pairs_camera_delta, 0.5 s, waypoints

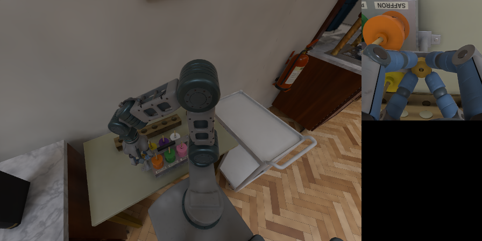R -184 169 670, 5 63 77, -96 -18 21, 22, tips 0 -21 157, 20 0 157, 0 20 157, -21 0 157. Base. Camera 754, 0 -65 -76

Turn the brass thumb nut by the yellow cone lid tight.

position x=+0 y=+1 z=-1 rotation rx=+3.5 ry=+43.0 rz=+52.1 grip=-15 thumb thumb_x=+0 thumb_y=+5 thumb_z=-3 index index_x=-8 index_y=-1 index_z=-4 middle middle_x=+0 middle_y=-7 middle_z=-3 ring ring_x=+10 ring_y=-1 ring_z=-5 | base forward=+0 left=+0 turn_left=+0.0
